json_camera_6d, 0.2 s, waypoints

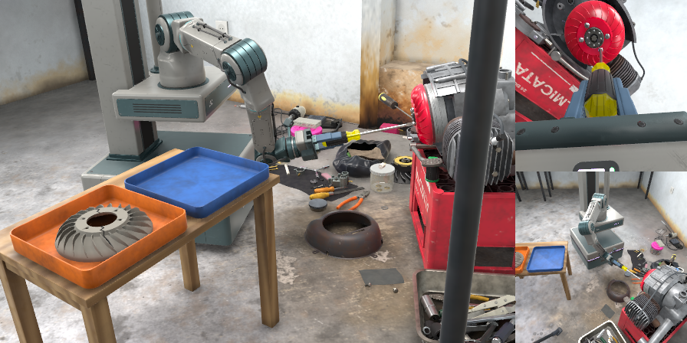R 240 -96 1620, 96 -18 -21, -27 -44 -85, 31. Base. Camera 952, -6 -91 -42
{"arm": {"position": [0.240, -0.096, 1.620], "rotation": [-0.056, -0.878, 0.475, -0.271, -0.445, -0.854], "gripper": 0.031}, "base": [0.000, 0.000, 0.000]}

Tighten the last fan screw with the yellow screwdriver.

{"arm": {"position": [0.241, -0.096, 1.622], "rotation": [-0.054, -0.882, 0.469, -0.260, -0.441, -0.859], "gripper": 0.021}, "base": [0.000, 0.000, 0.000]}
